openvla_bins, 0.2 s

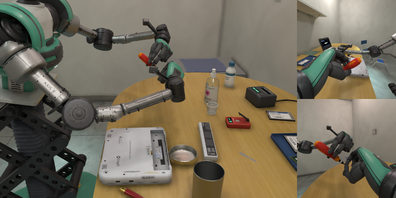R 52 -100 1127, -42 11 90, 48 -82 32, 0, tips 17 39 106, 19 51 108, 7 45 63, -10 43 56, -22 42 51. L 7 -146 1100, -49 83 -26, -45 2 89, 14, tips 15 -32 124, 24 -61 125, 6 -60 125, -11 -43 56, -22 -42 51. Camera 574, 0 -90 -43

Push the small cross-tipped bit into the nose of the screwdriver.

127 127 128 128 128 128 0 128 128 128 128 128 128 128 128 128 128 128 128 128 128 128 128 128 128 128 128 128 0 128 128 128 128 128 128 128 128 128 128 128 128 128 128 128
